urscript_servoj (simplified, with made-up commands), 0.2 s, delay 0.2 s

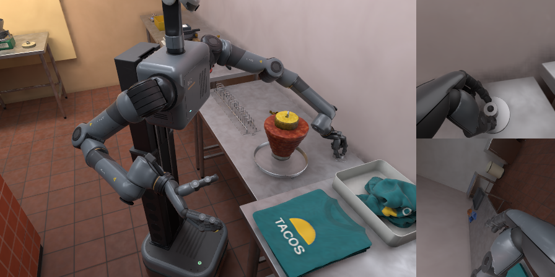R joints -56 16 39 138 -93 22 -108, 360 -426 1200, 92 39 8, 38 -82 -42, 96, tips 17 -13 122, 29 106 123, 6 107 125, -18 107 121. L joints 63 39 -109 30 -104 25 -77, 715 380 820, 30 -22 -93, -49 -87 4, 13, tips 17 -26 123, 25 -66 125, 6 -44 75, -13 -40 67. Torso joints 775. Base. Camera 538 -882 1775, -31 73 -61, 93 37 -2
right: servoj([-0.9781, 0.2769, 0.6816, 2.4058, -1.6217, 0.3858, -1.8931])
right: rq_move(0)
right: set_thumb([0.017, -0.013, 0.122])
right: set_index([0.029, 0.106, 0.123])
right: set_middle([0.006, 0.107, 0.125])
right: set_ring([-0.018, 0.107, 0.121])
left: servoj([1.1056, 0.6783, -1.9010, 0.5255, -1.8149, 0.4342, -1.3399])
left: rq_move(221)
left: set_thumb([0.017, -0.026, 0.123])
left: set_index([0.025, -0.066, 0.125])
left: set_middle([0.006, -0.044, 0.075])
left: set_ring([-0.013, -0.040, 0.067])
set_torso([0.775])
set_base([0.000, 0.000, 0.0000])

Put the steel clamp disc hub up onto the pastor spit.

right: servoj([-0.9789, 0.2755, 0.6812, 2.4061, -1.6191, 0.3857, -1.8964])
left: servoj([1.1378, 0.7133, -1.9198, 0.5907, -1.8407, 0.4498, -1.2957])
left: rq_move(255)
left: set_thumb([0.018, -0.042, 0.119])
left: set_index([0.024, -0.052, 0.120])
left: set_middle([0.006, -0.044, 0.069])
left: set_ring([-0.013, -0.040, 0.061])
set_base([0.000, 0.000, 0.0004])
